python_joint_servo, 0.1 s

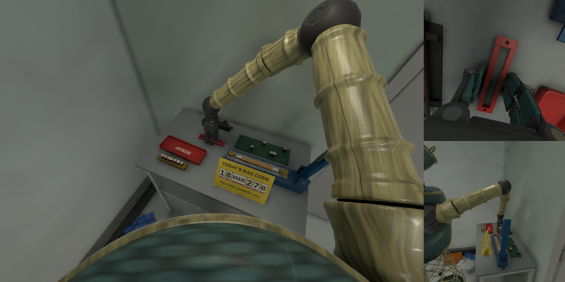R joints 113 9 33 94 -60 -40 -4, 758 -28 20, 1 0 -100, -89 45 -1, 48. Torso joints 685. Base. Head -2 49. Camera 128 -4 730, 65 -3 -76, -4 -100 0
arm.servo_j([1.971, 0.162, 0.576, 1.643, -1.045, -0.698, -0.077])
arm.gripper.move(0.048)
torso.move(0.685)
base.move(0.000, 0.000, 0.000)
head.move(-0.040, 0.861)

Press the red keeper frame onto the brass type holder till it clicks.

arm.servo_j([1.971, 0.163, 0.576, 1.644, -1.045, -0.698, -0.078])
arm.gripper.move(0.024)
head.move(-0.038, 0.860)
